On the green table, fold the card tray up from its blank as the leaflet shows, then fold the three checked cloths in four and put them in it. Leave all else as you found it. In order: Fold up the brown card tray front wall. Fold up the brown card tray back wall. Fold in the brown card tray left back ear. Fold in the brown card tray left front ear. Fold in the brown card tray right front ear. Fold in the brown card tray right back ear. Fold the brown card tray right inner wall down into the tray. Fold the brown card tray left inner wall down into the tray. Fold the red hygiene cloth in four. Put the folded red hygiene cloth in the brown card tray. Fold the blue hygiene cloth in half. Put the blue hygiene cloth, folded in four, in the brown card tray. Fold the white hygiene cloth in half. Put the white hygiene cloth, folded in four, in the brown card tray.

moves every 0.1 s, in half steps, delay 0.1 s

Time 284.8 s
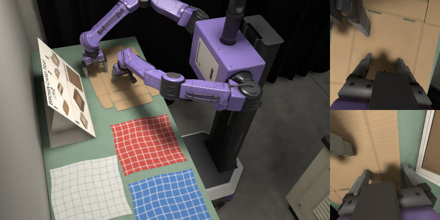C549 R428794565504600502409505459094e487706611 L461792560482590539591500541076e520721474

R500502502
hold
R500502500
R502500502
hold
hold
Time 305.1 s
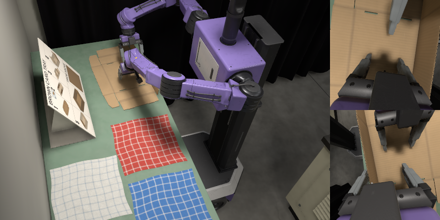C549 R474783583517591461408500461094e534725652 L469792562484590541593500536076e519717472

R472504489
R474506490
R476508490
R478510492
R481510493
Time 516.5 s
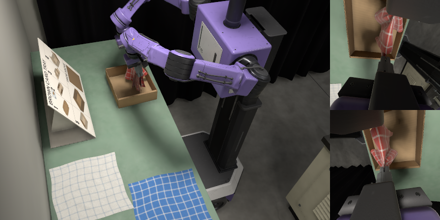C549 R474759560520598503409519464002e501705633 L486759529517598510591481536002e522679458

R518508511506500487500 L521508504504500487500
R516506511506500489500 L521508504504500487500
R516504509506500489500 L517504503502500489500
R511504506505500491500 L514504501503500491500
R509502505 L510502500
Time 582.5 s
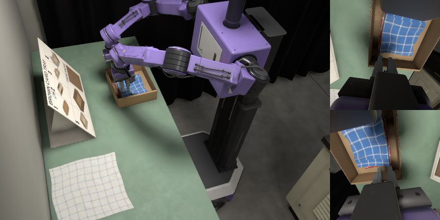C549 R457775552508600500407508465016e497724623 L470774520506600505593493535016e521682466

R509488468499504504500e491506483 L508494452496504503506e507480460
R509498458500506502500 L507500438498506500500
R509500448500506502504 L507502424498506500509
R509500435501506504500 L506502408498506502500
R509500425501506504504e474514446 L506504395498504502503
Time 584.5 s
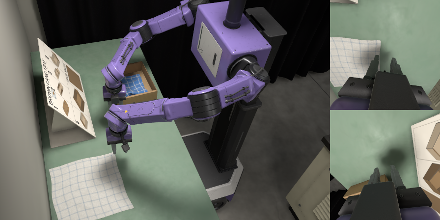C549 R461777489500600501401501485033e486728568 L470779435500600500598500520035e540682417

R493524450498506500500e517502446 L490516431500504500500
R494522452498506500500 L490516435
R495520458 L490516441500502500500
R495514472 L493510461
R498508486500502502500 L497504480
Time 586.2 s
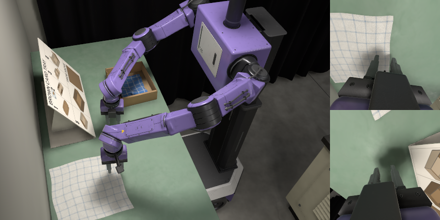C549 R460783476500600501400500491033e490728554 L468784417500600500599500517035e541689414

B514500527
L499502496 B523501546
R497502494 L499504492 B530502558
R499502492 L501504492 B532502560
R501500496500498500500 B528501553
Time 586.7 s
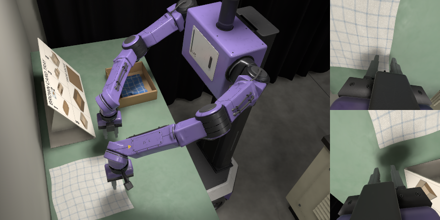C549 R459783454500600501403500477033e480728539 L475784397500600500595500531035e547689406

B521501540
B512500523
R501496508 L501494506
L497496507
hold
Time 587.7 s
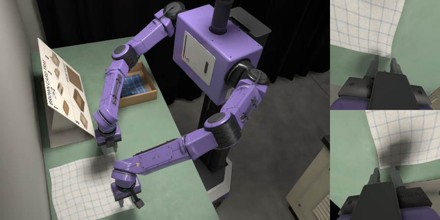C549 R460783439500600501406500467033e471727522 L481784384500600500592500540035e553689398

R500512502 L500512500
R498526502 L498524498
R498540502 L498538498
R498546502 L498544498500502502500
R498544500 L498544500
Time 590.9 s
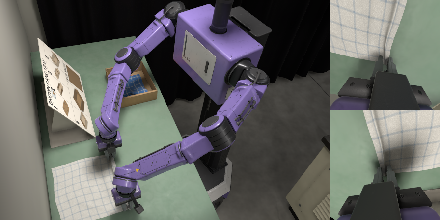C549 R460794439499600500406499467016e473731522 L481794384499600499592501539015e550695399

L500510498
R500508500502502498493 L500510500502500500493
hold
R498508500500500500495 L500508500500500498495
R498508500500500500500 L500508500500500498500
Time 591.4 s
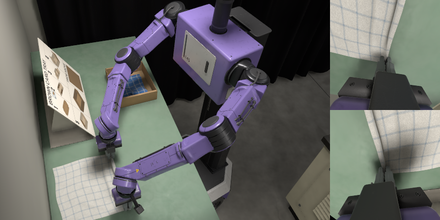C549 R460794439500600500405500468002e473731521 L481794384499600500592501539002e551695399

hold
hold
R500494500502496500500 L502498500502504500500
R502482502502494500500 L504486501502508500500
R502470502 L504474501500508500500
R505462503500496500500 L505464503
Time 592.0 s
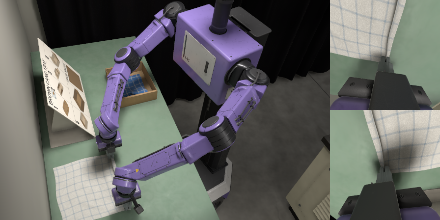C549 R460794439500600500406500466002e472731522 L481794384500600500593500537002e551694399

R507458505 L507458505
R507458505e491492508 L509458506
R509458505 L509456505
R509456505 L509454506
R511450506 L512450508
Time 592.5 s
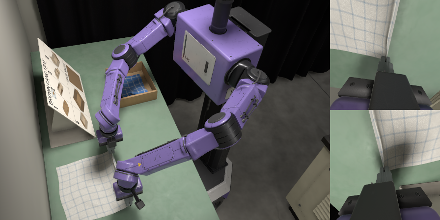C549 R461785440500600500407500464002e470728524 L483785384500600500593501535002e554688398

R512446508 L514448510
R512444510e487484508 L516444509
R514442512500498500500 L518442511502498498500
R517440513502496500500 L521438515e534466496
R519436515 L523436516502496500500e538466495
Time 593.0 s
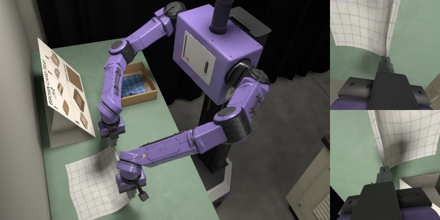C549 R464773442500600500407500464002e467724526 L485773386500600500593500536002e559680397

R521434517502496500500 L528434519500496500500e542462497
R524434518500496498500 L532434521e542460499
R526434520500496498500 L534434522500496498500e543460501
R526434520500494500500 L535434524500496498500
R526434522502494500500 L535434524502494498500
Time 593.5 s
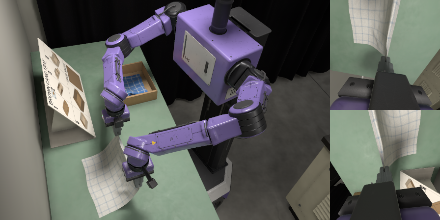C549 R468759445500600500408500461002e463718528 L492759390500600500592500538002e569672396

R528436521502494500500e487462508 L537436526502494500500
R528438521 L539438528502494500500
R529440523500494500500 L542438529500494500500
R529442523500494500500 L542440529500494498500
R531444525500492500500 L542444529500494498500
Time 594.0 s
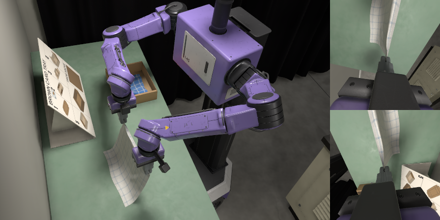C549 R474745450500600500409500458002e460709530 L500745396499600500591501542002e580664398

R529450525502494498500e493462507 L542450531502494498500
R529456525502494498500e494468509 L540456530502494498500
R529464523502494500500e494474509 L540464530500494498500
R526468522500492500500e495480507 L537470528500494498500
R524474522 L537474528500492500500e539494503
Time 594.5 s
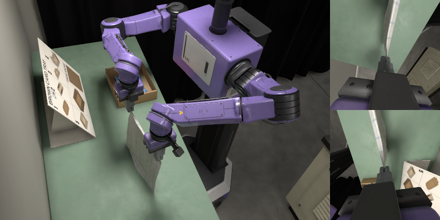C549 R481735455500600500411500454002e458701533 L508735403500600500589500546002e590659400

R524480522500494500500 L535480528
R524484520502494500500 L533484527500494500500
R522486520502494500500 L533486527500494498500
R522488520500494500500 L531488525500494498500e530508499
R520490521500494500500 L531490525502494498500e529520491
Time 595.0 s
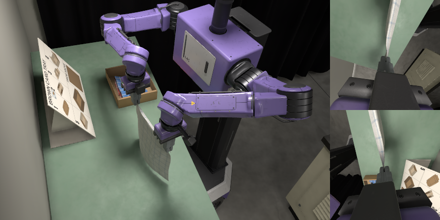C549 R486730460500600500414500449002e457698535 L516730409499600500586501550002e598658401

R520492519500494500500 L529492525502494500500e528530485
R519494517 L526492522e526530485
L519496515e516522489
R505498507502498500500 Le507512495
hold
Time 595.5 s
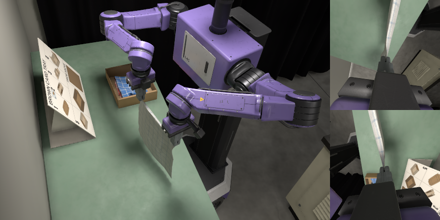C549 R490728464500600500415500447002e456696537 L522728414500600500585500553002e604663399

hold
R500500500
hold
hold
hold
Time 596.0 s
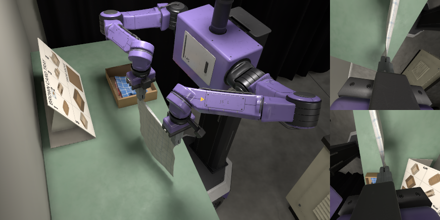C549 R490728464500600501416500446002e456696537 L522728414500600501585500553002e604663399

L502500500
hold
hold
hold
hold
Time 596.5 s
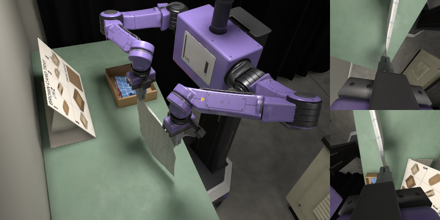C549 R490728464500600501416500446002e456696537 L523728414500600501585500553002e605664399

hold
hold
hold
B496500492
B488500476
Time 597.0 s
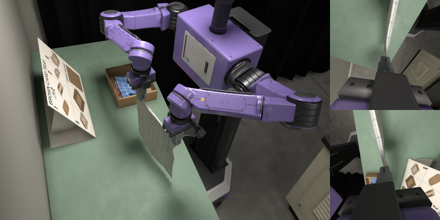C549 R490728464500600501416500446002e456696537 L523728414500600501585500553002e605664399

L500498502 B479501456
R503496508498500500500 B472502441
R502496510 L501496508 B470502435
B472502440
B478501452
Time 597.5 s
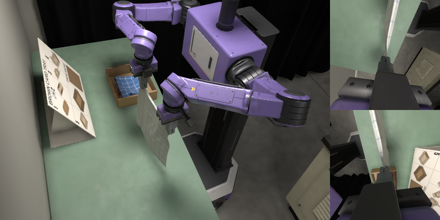C549 R492728483500600500409500459002e469696560 L517728428500600501591500540002e596663400

L499502494 B486501470
hold
R497502494 L499502494
hold
hold
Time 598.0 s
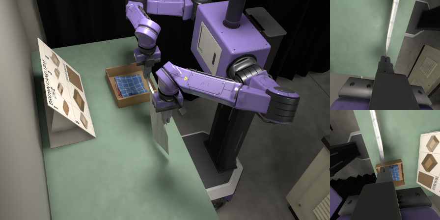C549 R494728494500600500405500468002e479696573 L513728437500600501595500531002e589663402

L502498502498500500500
hold
hold
hold
hold
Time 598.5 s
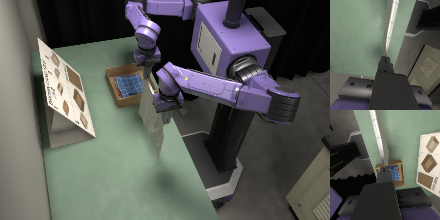C549 R494728493500600500405500468002e479696572 L514728437500600500595500532002e590663402

hold
hold
hold
hold
R500500500
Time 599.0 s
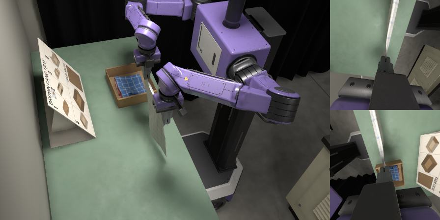C549 R494728493500600500405500468002e479696572 L514728437500600500595500532002e590663402

hold
hold
hold
hold
hold
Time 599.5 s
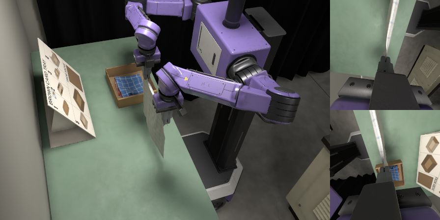C549 R494728493500600500405500468002e479696572 L514728437500600500595500532002e590663402

hold
hold
hold
hold
hold
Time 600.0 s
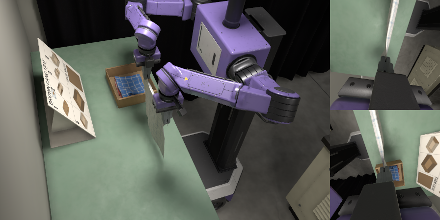C549 R494728493500600500405500468002e479696572 L514728437500600500595500532002e590663402

hold
hold
hold
hold
hold
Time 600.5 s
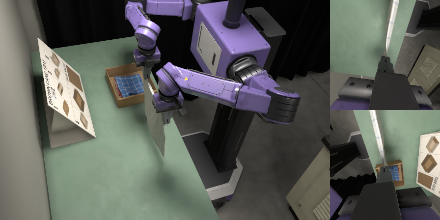C549 R494728493500600500405500468002e479696572 L514728437500600500595500532002e590663402

R500510500 L500510500
R500522500 L500520500500498500500e494516491
R498530500 L498528500e492524487
R496530499 L496530499e490526488
R496530499 L496530499e490518492
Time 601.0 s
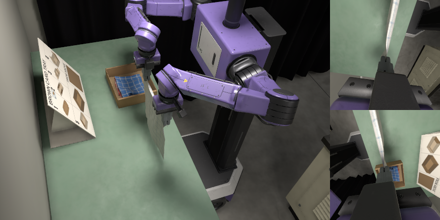C549 R494731493500600500405500468002e479698572 L514731437500600500595500533002e589665401

R494528499498498500500 L496528499e491512494
R489528498 L489526498
R483526497 L483526495
R477526494 L476526492
R472526491 L472526489
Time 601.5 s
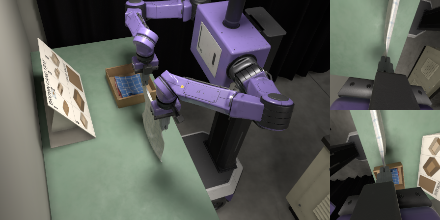C549 R492737493500600500406500467002e479704573 L512737436500600500594500533002e586668400

R470528489e503528493 L470526489
R470528489e504530489 L470528489
R470530491 L470530489e469496508
R468532491 L470532489
R468534489 L470534489
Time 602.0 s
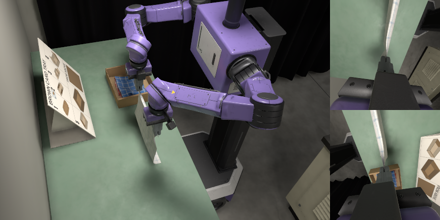C549 R486743490500600500406500467002e480709571 L505743434500600500595500533002e580668401

R468534489 L468534489
R468536489 L468536489
R466536490 L465536488
R466538490e508530488 L465538488
R465538488e510532486 L465538488
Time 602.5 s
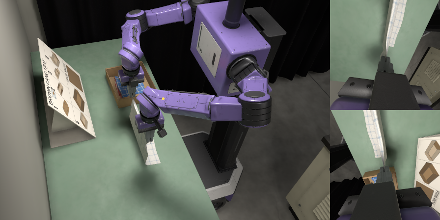C549 R479751488501600500406500467002e481715570 L498751431500600500594500533002e572668402

R463540488e511534484 L463538488
R461540487e511528482 L461538487
R457538487e511526482 L457538485
R455538486e512524478 L455538486
R455538486 L455538486
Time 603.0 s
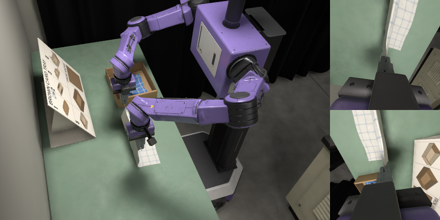C549 R471760485501600500406501467002e483722566 L490760428500600500595500533002e563672404

R459538487 L459538487
R468538489 L468538489
R481538493 L481538493
R498538498500502500500 L498538498500500500500
R511538504e509526505 L513540504500500498500
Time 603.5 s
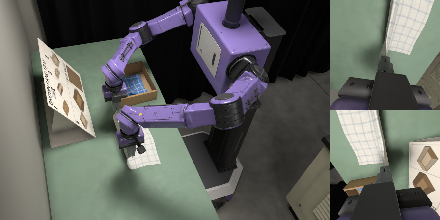C549 R463768482501600500406501467002e485725562 L482768426500600500595500533002e555676406

R522538508502500498500 L523538506502500498500
R528538511 L528536509502500498500e505516491
R528534511501500496500 L530532509502500498500e506514491
R530532511 L530530511e508512490
R530528509 L530528511500500498500
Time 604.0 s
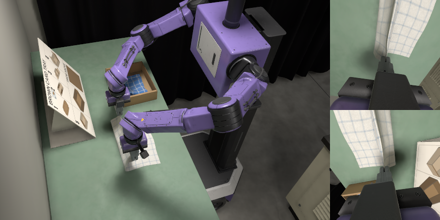C549 R467776484502600500406502467002e487730564 L486776427502600501594498533002e555679405

R530526509502500498500 L530526509500500498500
R528524509 L528524509
R528524509 L528522509
R526522510e506518513 L526522510
R526520510e508520513 L526522508
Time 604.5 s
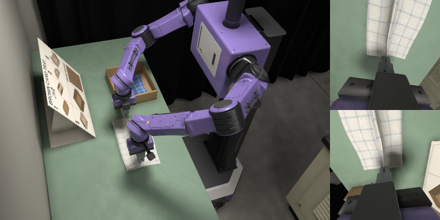C549 R473782486503600501406503467002e488734567 L492782429503600501594497533002e556681404

R524520510 L524520508
R522520508 L524518508
R522520508 L524518508
R521518506 L521518506
R515512505 L515512505
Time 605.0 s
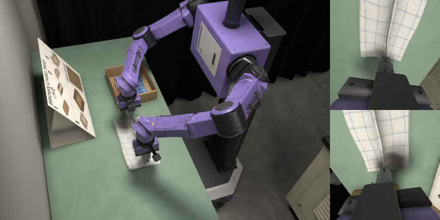C549 R478787487503600501406504467002e489737570 L498787431503600501594497533002e557682403

hold
hold
hold
R505502503 L504502501500502498500
R511504504500502502500 L509506503
R515508505 L513508504500502500500
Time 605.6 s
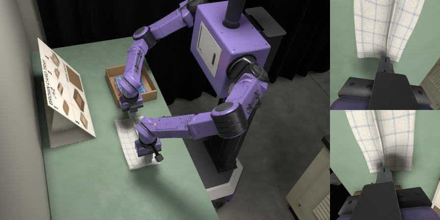C549 R480788488504600501406504467002e490738571 L500788432503600501595497532002e558682403

R517510507500502502500 L515510505500502502500
R519512507498502502500e506514511 L515512505501502504500
R520514509499504504500e508516513 L513514506499504504500
R515516505 L509516505
R507516505 L505516503498502502500
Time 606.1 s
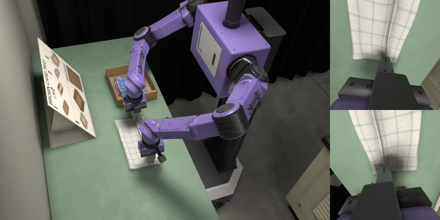C549 R484791490501600500405502469002e491740573 L502791433502600501595498531002e559682402

R502518502500500502500 L502518500
R500518500 L500516500
R498512500 L498512498
hold
hold
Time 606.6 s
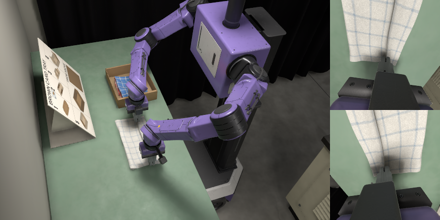C549 R485794490500600500405500470002e492741573 L503794433501600500595499530002e558684402

hold
R504502501500500500510 L504502501500500500510e507506495
R509502503500500500516 L509502503500500500516
R511502504 L511502504
R509502505500500500506 L511502502500500500506
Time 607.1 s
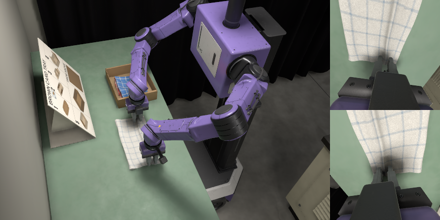C549 R485794490500600500405500469018e492741574 L503794433500600500595500530018e558684402

R509502505 L511502502
R509502503 L509502503
L507502503
hold
hold
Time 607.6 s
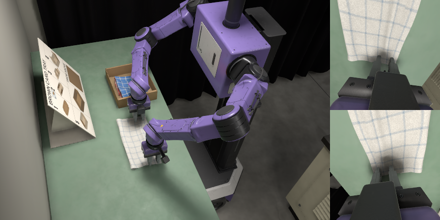C549 R487794491500600500405500470024e491742575 L505794434500600500595500530024e559684401

hold
R504502501500500500505 L504502501500500498505
R507502503500500500510 L506502501500500498510
R509502503 L509502503
R509502503 L509504503
Re504508501
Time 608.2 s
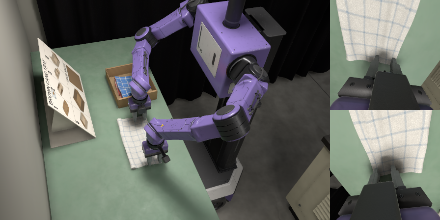C549 R488794491499600500405499470034e491742575 L506794434501600500595499530034e559684401

hold
hold
hold
R504492499497502496503 L498494500504504501503
R508482497493506495503 L494484501509506503503
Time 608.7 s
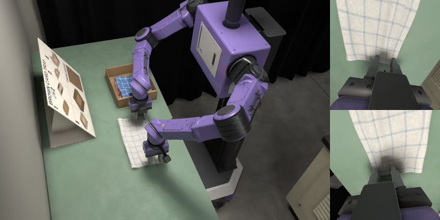C549 R488794491499600500405499470034e492742575 L506794434500600500595500530034e560684401

R509476496493510497497 L488478500507510503500
R509478496496512499500 L486478500504512501500
R511484496500514498500 L482482501502514500500
R511488496500516498500 L478488504500516500500
R515492493500520500500e501500494 L474492505500520500500
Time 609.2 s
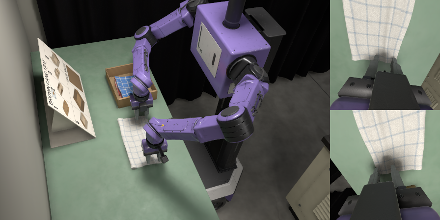C549 R490790491501600497403500476034e491741576 L504790434499600504597500523037e562683400

R517492495500522500500e503502493 L470494503500522500500
R521494492500526500503e503502491 L466492504500526500500
R523494492500530500500e500498490 L465494506500530500500
R525494490500534500500e500496488 L461494509500534500500
R524494488500536500500e500496486 L459494511500536500500
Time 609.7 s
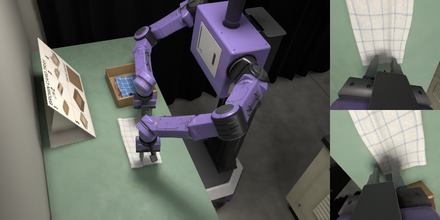C549 R494788489501600496400501494037e491741575 L498788435500600504600499506037e557684402

R524494484500538500500e499496482 L456494514500538502500
R525496481500540500500e500496480 L458496516500540502500
R525496479500542500500e500496478 L458496518500542500500
R524496477500542500500e502496475 L459496519500542500500
R520498476500542500500e501496473 L461498521500542500500
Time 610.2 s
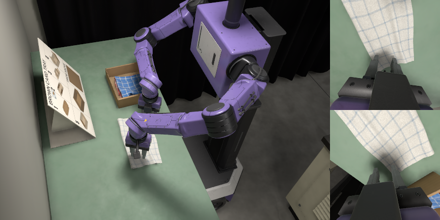C549 R500787486500600497403500523037e491740571 L489787438501600504597500477037e551686406

R520498474500542500500e503496473 L465498522500542502500
R516500475500542500500e503496473 L470498524500542502500
R516498475500540500500e505496473 L474500525500540500500
R512500476500538500500 L476500525500538500500
R512500474500536500500 L478502524500536500500
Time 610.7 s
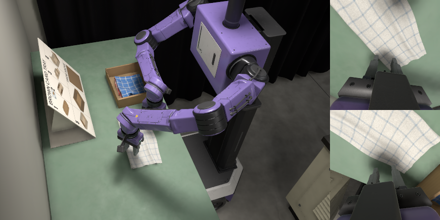C549 R504787481499600497415500553037e492739565 L481787443502600503585499447037e544689410

R508504474498536500500 L480504524500536502500
R508504474498534500500e508500476 L484504523500536502500
R506506477498534500500e510504478 L486506525500534500500
R506506477500534500500 L488506522500534500500
R504508477500532500500 L490508522500532500500
